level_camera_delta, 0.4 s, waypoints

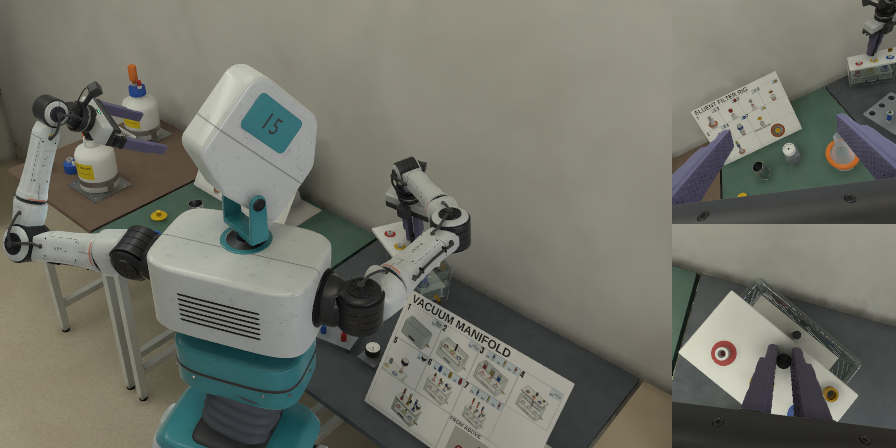R 238 1244 1656, 17 96 22, 81 0 -58, 17. L -442 910 1622, 65 51 57, 55 20 -81, 128. Base. Camera 1416, 1 59 81, 100 -2 0

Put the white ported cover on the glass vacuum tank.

R540507517500500500483 L500500500
